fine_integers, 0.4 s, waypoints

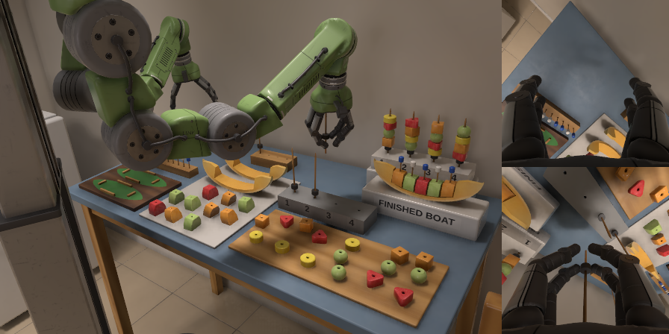R 553 -71 185, 6 22 -97, -97 24 -1, 10, tips 18 -14 146, 18 12 146, -18 15 146, -18 -16 146. L 362 479 175, 15 14 -98, 94 -31 10, 126, tips 18 74 147, 18 -74 147, -18 -74 147, -18 74 147. Base. Camera 37 -910 583, 31 85 -43, 92 -38 -8
55319,-7096,18477,-18226,23163,2083,1040,1843,-1437,14553,1842,1204,14596,-1842,1540,14631,-1842,-1569,14610,36243,47888,17450,-25045,-18258,-3170,12610,1842,7400,14657,1842,-7408,14653,-1842,-7408,14653,-1842,7408,14653,0,0,0

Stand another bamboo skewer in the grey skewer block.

53307,-15616,13674,-17902,23442,2019,1036,1843,-1429,14554,1842,1194,14600,-1842,1322,14573,-1842,-1356,14554,36243,47847,17478,-25039,-18253,-3179,12610,1842,7401,14657,1842,-7408,14653,-1842,-7408,14653,-1842,7409,14653,9,3,0
